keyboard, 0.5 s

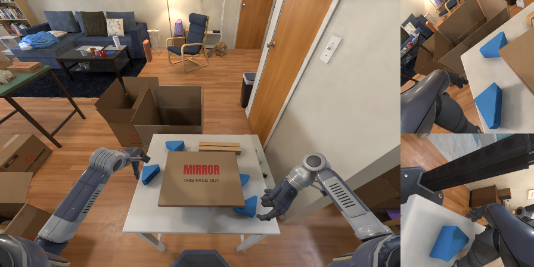R 252 611 210, -44 87 23, -46 0 -89, 96, tips 15 -9 124, 23 102 126, 6 103 126, -10 40 66, -21 39 60. L -273 588 368, 0 100 0, 6 0 -100, 96, tips 15 9 124, 24 -103 125, 6 -103 125, -10 -40 66, -21 -39 60. Base. Head 0 46. Camera 708, 0 72 70, 100 0 0

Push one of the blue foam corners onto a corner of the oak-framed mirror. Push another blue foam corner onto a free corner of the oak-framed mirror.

R> a11 f33 w6 x5 thumb 0 2 1 index 0 -2 0 middle 0 -3 0 ring -1 0 1 L> a1 f34 w1 x2 thumb 0 -2 0 index 0 2 0
